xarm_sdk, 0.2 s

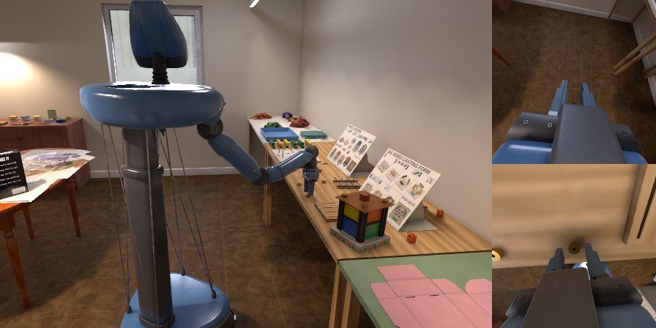R 532 -539 836, 0 0 -100, -76 -65 0, 42. L 481 448 1056, 66 38 -65, 50 -87 0, 26. Base. Camera -1049 -993 1523, 84 45 -31, 47 -88 1
right.set_servo_cartesian([532.0, -538.8, 836.3, -179.9, -0.2, -49.7])
right.set_gripper_position(383)
left.set_servo_cartesian([481.4, 447.8, 1055.9, 179.9, -49.6, 30.1])
left.set_gripper_position(234)
base.move(0.0, 0.0, 0.0)

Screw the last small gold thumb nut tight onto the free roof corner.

right.set_servo_cartesian([531.7, -537.9, 818.9, -180.0, -0.2, -49.7])
left.set_servo_cartesian([481.3, 447.6, 1055.9, 179.9, -49.6, 30.0])
